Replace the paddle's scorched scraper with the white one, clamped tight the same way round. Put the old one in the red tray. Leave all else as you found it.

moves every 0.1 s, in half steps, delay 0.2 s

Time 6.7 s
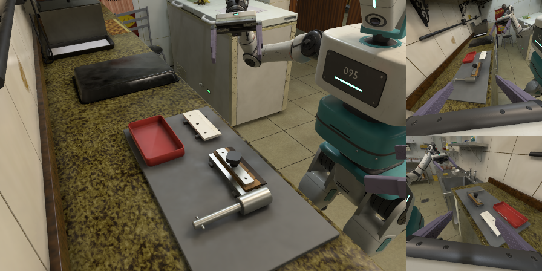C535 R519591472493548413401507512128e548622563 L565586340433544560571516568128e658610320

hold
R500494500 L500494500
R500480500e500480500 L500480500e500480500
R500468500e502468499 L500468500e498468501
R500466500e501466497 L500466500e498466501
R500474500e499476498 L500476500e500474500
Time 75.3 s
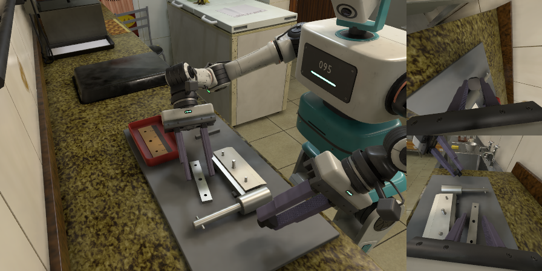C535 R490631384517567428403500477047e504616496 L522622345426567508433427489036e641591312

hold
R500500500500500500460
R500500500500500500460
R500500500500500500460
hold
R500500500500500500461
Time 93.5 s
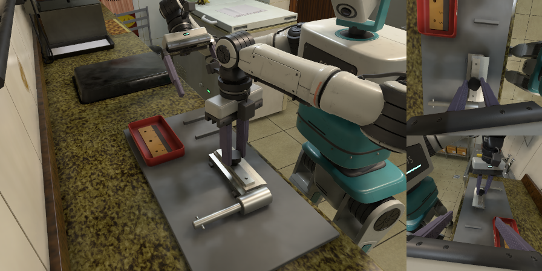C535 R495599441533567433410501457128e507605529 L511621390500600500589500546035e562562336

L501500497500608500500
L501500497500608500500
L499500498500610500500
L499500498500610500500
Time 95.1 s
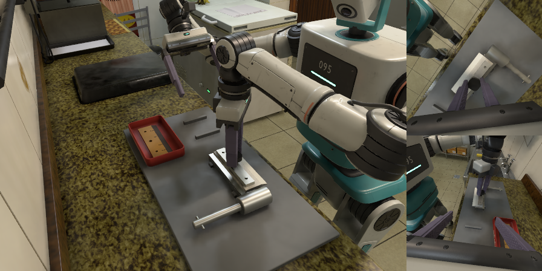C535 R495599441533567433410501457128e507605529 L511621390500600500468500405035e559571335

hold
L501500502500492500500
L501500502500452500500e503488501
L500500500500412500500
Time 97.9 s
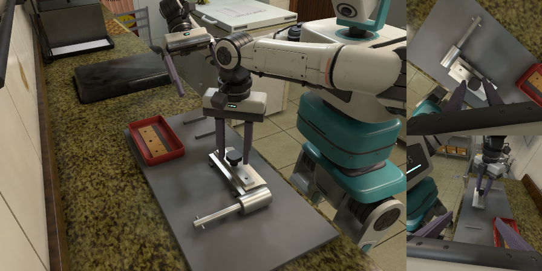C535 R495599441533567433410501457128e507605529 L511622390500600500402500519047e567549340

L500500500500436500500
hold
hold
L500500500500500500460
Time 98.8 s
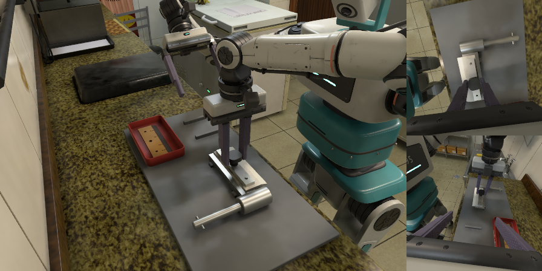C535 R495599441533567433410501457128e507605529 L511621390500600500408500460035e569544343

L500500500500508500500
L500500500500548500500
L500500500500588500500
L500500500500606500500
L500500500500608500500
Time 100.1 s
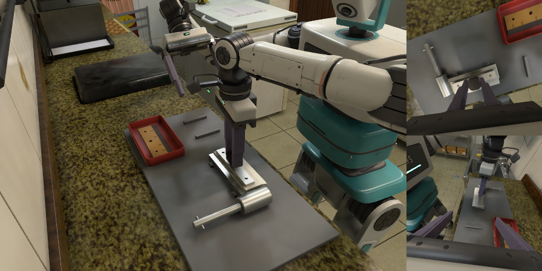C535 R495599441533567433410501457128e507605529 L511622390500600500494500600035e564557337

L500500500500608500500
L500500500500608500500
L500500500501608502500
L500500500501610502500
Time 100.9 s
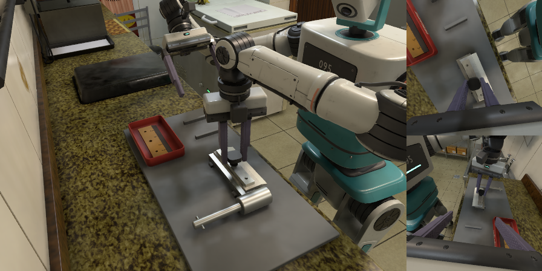C535 R495599441533567433410501457128e507605529 L511622390500600500600500495035e561565336

L499500498500610500500e497510499
L500500500500608500500
L500500500500608500500
L500500500500610500500
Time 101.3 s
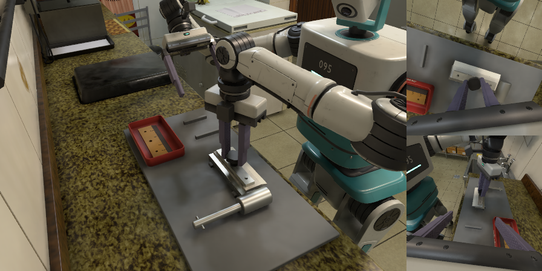C535 R495599441533567433410501457128e507605529 L511622390500600500563500423035e560568336

L500500500500610500500
L500500500500600500500
L500500500500562500500
L500500500500522500500
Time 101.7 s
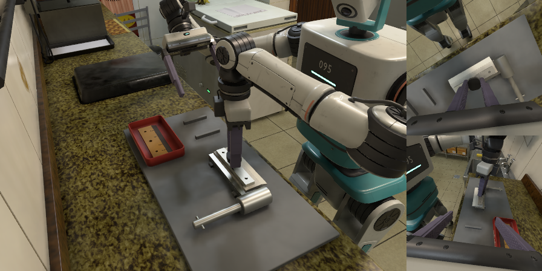C535 R495599441533567433410501457128e507605529 L511622390500600500495500400035e560571335

hold
hold
L500500500500500500513
hold
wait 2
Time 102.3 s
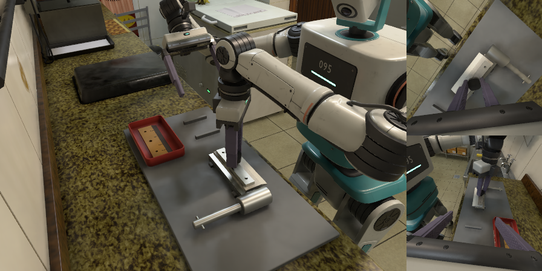C535 R495599441533567433410501457128e507605529 L511622390500600500468500405035e559572336

hold
hold
L500500500500474500500e505492497
L500500500500430500500
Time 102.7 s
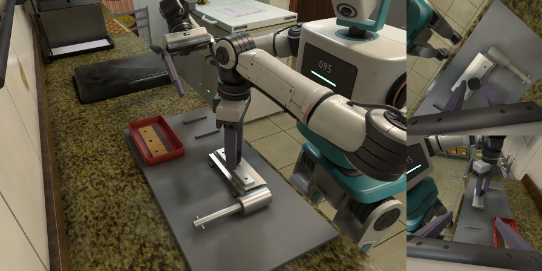C535 R495599441533567433410501457128e507605529 L511622390500600500468500405048e559572336

L500500500500402500500
L500500500500392500500
L500500500500390500500e508482498
L500500500500392500500
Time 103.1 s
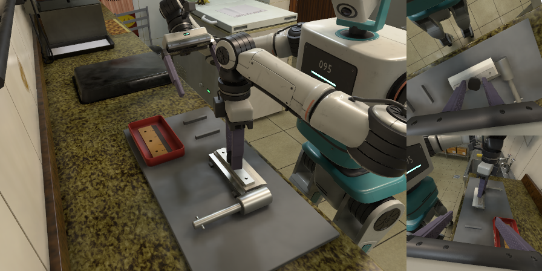C535 R495599441533567433410501457128e507605529 L511622390500600500533500406048e560569336

L500500500500392500500
L500500500500390500500
L500500500501390502500
L500500500501392502500e509482500
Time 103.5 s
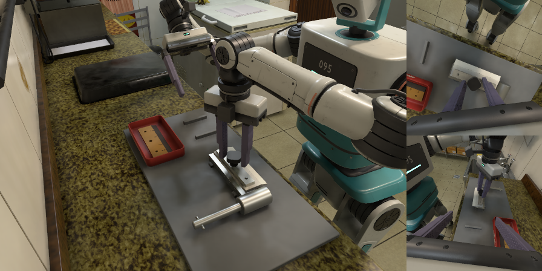C535 R495599441533567433410501457128e507605529 L511622390500600499592500462048e561566336

L500500500500392500500
L500500500500392500500
L500500500500392500500
L500498500500392500500
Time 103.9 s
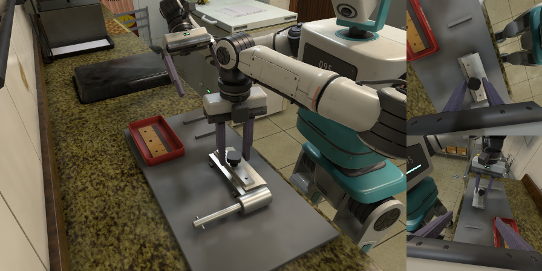C535 R495599441533567433410501457128e507605529 L511622390500600499590500543048e562562336

L500500500501390502500e508478502
L500500500501390502500
L500500500500392500500
L500500500500392500500
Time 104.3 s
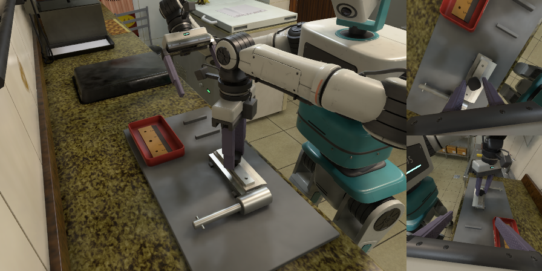C535 R495599441533567433410501457128e507605529 L511622390500600500528500596048e564558337

L498500501500392500500e508476507
L500500500500392500500
L500498500500392500500
L500500500500392500500
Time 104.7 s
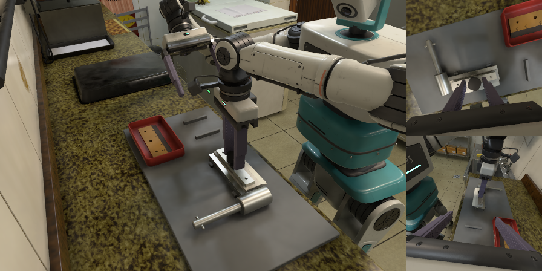C535 R495599441533567433410501457128e507605529 L511622390500600500457500590048e565555338

L500500500500390500500
L500500500500390500500e510472513
L500500500500392500500
L500500500500392500500
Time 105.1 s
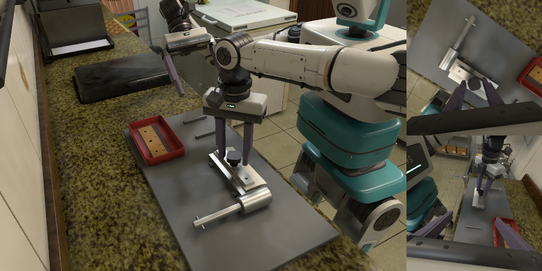C535 R495599441533567433410501457128e507605529 L511622390500600500402500518048e567548341

L500500500500416500500
L500500500500460500500
L500500500
hold
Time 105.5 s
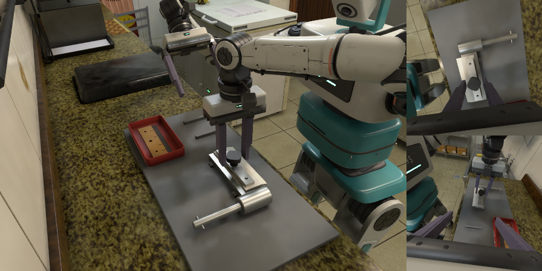C535 R495599441533567433410501457128e507605529 L511622390500600500408500461048e568545342

L500498500500502500460
L500500500500502500460
L500500500500500500460
hold
L500500500500500500464
hold
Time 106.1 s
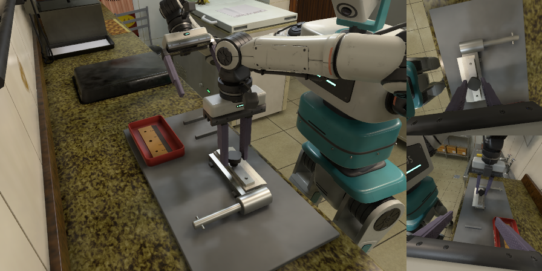C535 R495599441533567433410501457128e507605529 L511622390500600500408500460035e568544343

L500500500500526500500
L500500500500570500500
L500500500500598500500
L500500500500606500500
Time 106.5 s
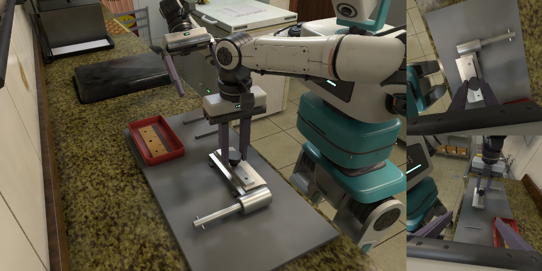C535 R495599441533567433410501457128e507605529 L511622390500600500401500485035e567546342

L500500500500608500500e494520490
L500500500500610500500
L500500500500610500500
L500500500500608500500
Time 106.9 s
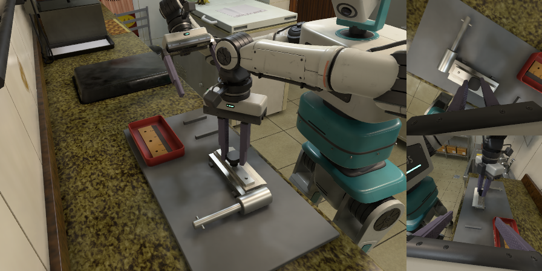C535 R495599441533567433410501457128e507605529 L511622390500600500422500563035e566551339

L500500500500608500500
L500500500500610500500e494518494
L500500500500610500500
L500500500500608500500
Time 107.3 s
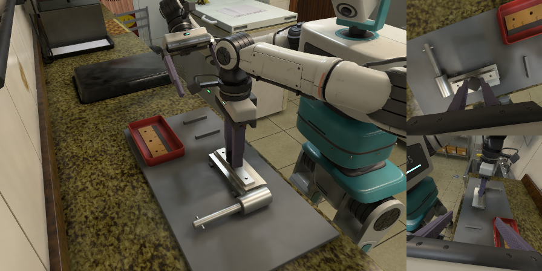C535 R495599441533567433410501457128e507605529 L511622390500600500494500600035e564556337

L500500500500608500500
L500500500500608500500
L500500500500610500500e496512498
L500500500500610500500
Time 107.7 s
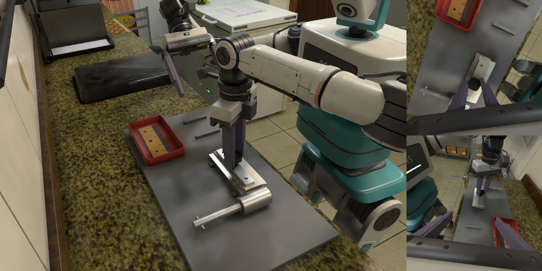C535 R495599441533567433410501457128e507605529 L511622390500600500570500571035e562561336

L500500500500608500500
L499500498500608500500
L499500498500608500500
L499500498500610500500
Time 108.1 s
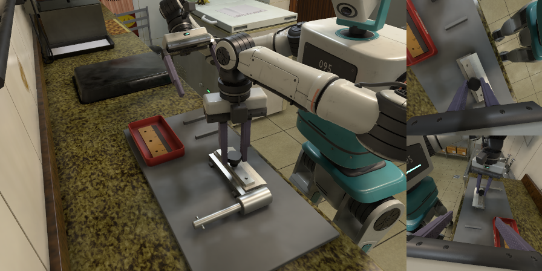C535 R495599441533567433410501457128e507605529 L511622390500600500600500496035e561565336

L499500498500610500500e497510499
L499500498500608500500
L500500500500608500500
L500500500500610500500
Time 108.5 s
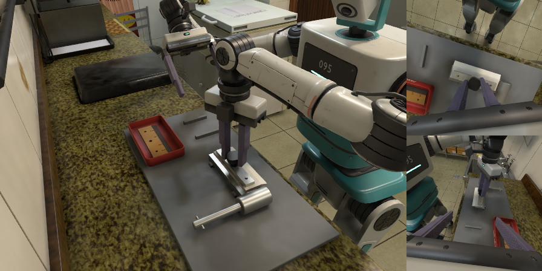C535 R495599441533567433410501457128e507605529 L511622390500600500564500423035e560568335

L500500500500610500500
L500500500500608500500e499508498
L500500500500584500500
L500500500500540500500
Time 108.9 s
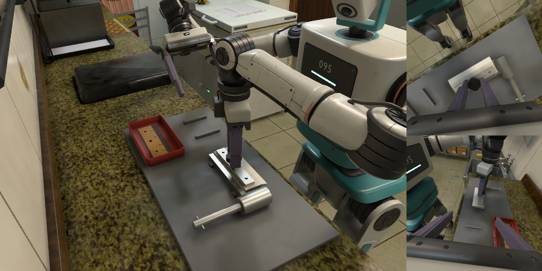C535 R495599441533567433410501457128e507605529 L511622390500600500485500401035e559571335

hold
hold
L500500500500500500513
hold
hold
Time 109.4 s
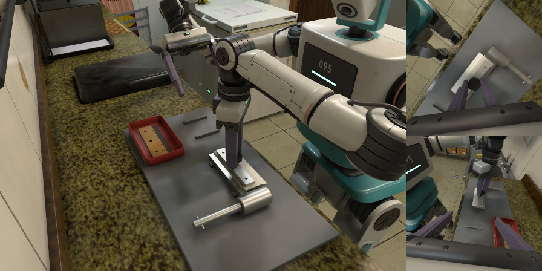C535 R495599441533567433410501457128e507605529 L511622390500600500468500405035e559571335

hold
L500500500500492500500
L500500500500454500500
L500500500500412500500
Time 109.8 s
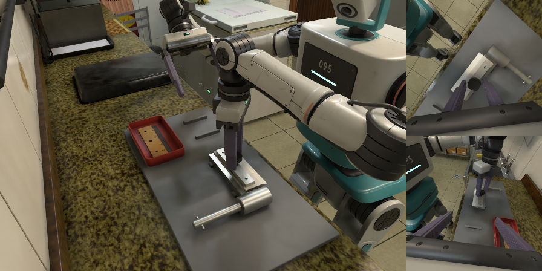C535 R495599441533567433410501457128e507605529 L511622390500600500468500405048e559571335

L500500500500394500500
L500500500500392500500e508484498
L500500500500392500500
L500500500500390500500
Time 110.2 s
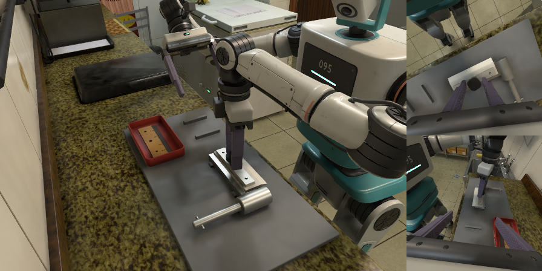C535 R495599441533567433410501457128e507605529 L511622390500600500533500406048e560569335

L500500500500390500500
L500500500500392500500
L500500500500392500500e507480501
L500500500500392500500
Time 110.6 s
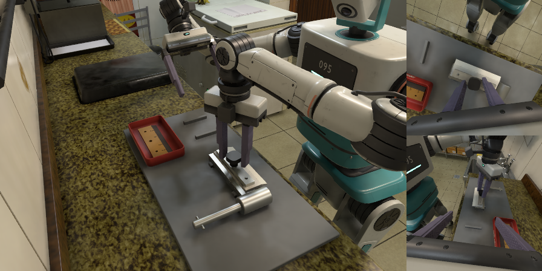C535 R495599441533567433410501457128e507605529 L511622390500600500592500462048e561566336

L500498500500392500500
L500500500501390502500
L500500500500390500500
L500500500500392500500e506482503
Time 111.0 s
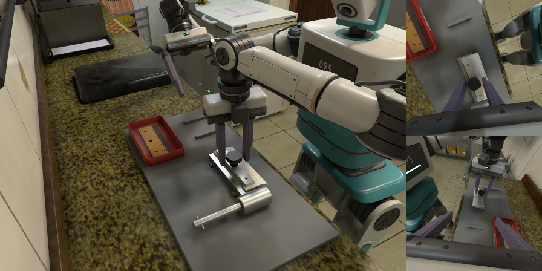C535 R495599441533567433410501457128e507605529 L511622390500600500590500543048e562562336

L500500500500392500500
L500500500500392500500
L500500500500392500500e508476507
L500500500500392500500
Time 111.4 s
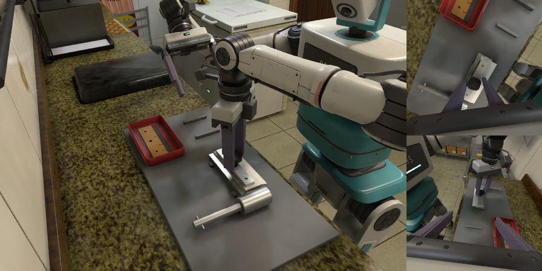C535 R495599441533567433410501457128e507605529 L511622390500600500529500596048e563558337

L500498500500392500500
L500500500500390500500
L500500500500390500500
L500500500500392500500
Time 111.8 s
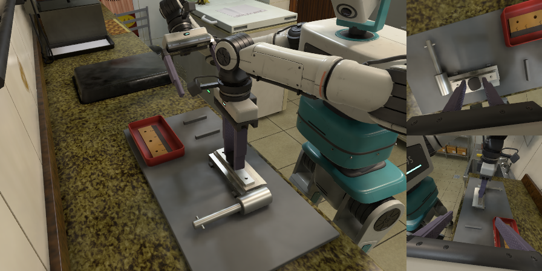C535 R495599441533567433410501457128e507605529 L511622390500600500448500586048e565554338

L500500500500392500500e507472512
L500500500500392500500
L500500500500392500500
L500500500499398498500
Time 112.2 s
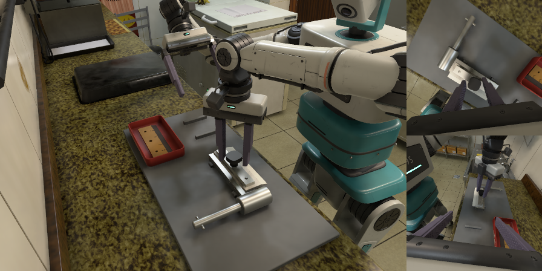C535 R495599441533567433410501457128e507605529 L511622390500600500404500529048e566550340

L500500500500438500500
L500500500500480500500
hold
L500500500500500500460
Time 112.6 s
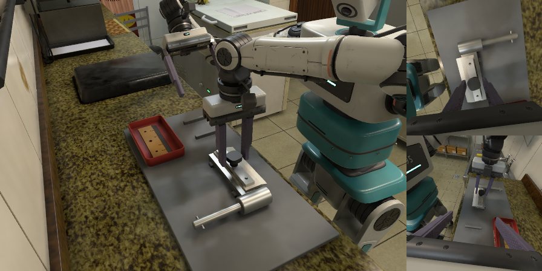C535 R495599441533567433410501457128e507605529 L511622390500600500408500461048e568545342

L500500500500500500460
L500498500500500500460
L500500500
hold
L500500500500500500490
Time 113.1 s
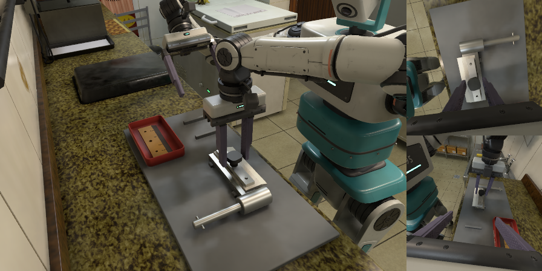C535 R495599441533567433410501457128e507605529 L511622390500600500408500460048e568545342

L500500500500500500490
L500500500500500500490
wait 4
L500500500500546500500
L500500500500590500500
L500500500500604500500
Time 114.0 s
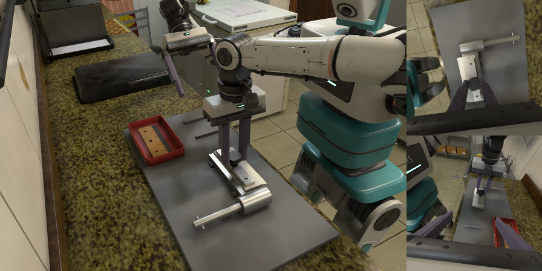C535 R495599441533567433410501457128e507605529 L511622390500600500403500474035e567546342

L500500500500606500500e495518491
L500500500500606500500
L500500500500606500500
L500500500500606500500
